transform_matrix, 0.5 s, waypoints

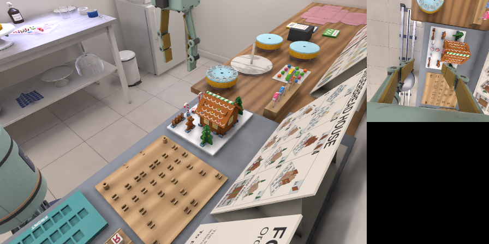R 658 -396 1155, -1 0 -100, 1 -100 0, 95. Base. Camera 178 -880 1494, 52 53 -67, 67 -74 -6
matrix: 1.000 0.014 -0.013 0.658 0.014 -1.000 -0.003 -0.396 -0.013 0.003 -1.000 1.155; gripper: 0.095
base: 0.000 0.000 0.000

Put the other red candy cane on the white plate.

done
